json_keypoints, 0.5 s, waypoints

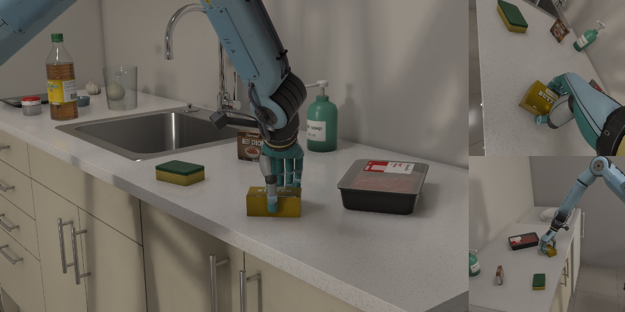R 661 320 936, 0 0 -100, -5 100 0, 57, tips 15 9 124, 21 82 125, 4 82 125, -12 81 122, -27 82 109. Camera 769 -833 1326, -15 96 -26, 99 15 -3
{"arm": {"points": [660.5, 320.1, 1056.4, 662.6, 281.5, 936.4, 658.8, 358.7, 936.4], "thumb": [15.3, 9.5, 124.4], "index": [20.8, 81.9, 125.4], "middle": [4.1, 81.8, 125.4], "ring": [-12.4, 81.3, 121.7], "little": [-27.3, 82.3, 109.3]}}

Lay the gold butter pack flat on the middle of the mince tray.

{"arm": {"points": [667.2, 323.2, 1091.0, 668.6, 292.5, 971.0, 665.8, 354.0, 971.0], "thumb": [15.2, 21.0, 123.5], "index": [20.8, 73.9, 124.6], "middle": [4.1, 76.8, 124.6], "ring": [-12.4, 79.8, 121.7]}}
